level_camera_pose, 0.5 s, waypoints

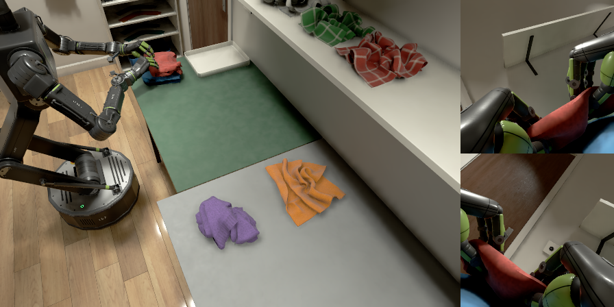R -394 907 1382, 56 51 65, 33 -86 38, 4, tips 16 32 126, 25 51 126, 3 51 128, -13 47 122, -28 49 109. L -424 910 1463, 84 51 -17, -50 86 10, 7, tips 18 -30 125, 23 -53 126, 3 -51 127, -12 -48 122, -27 -49 109. Base. Camera 1803, 0 76 65, 100 0 0
R401727595556551565533414538004t500500500i500500500m500500500r500500500l500500500 L394727616584551483450586510007t500500500i500500500m500500500r500500500l500500500 B500500500

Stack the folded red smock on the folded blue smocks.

R395731593558548566531412536000t503533486i494483493m502489494l500501500 L388732614586548483453588509000t500469488i497519492m502512494r500501500
